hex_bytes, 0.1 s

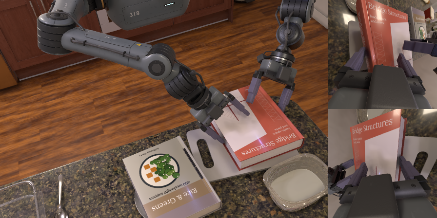R 108 765 650, 63 77 -9, -71 53 -46, 94. L 217 763 719, -39 68 -62, -88 -48 3, 94. Base. Camera 889, -8 72 69, 99 11 0

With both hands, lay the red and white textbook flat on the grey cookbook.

80F8027F98008008000008038077FC800800800000800800800
